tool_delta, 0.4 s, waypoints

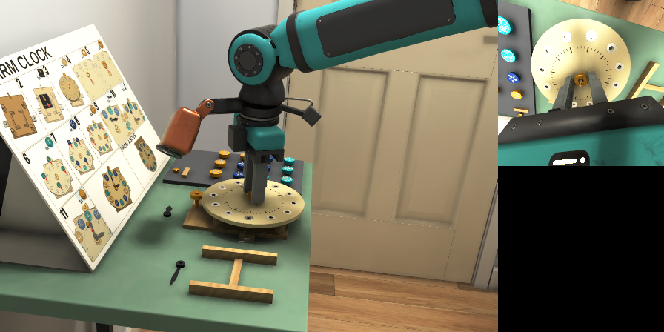R 32 388 818, 0 100 1, 33 1 -94, 28. Camera 439, 2 39 92, 100 -6 0

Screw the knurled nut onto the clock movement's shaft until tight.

R500500500499500385500
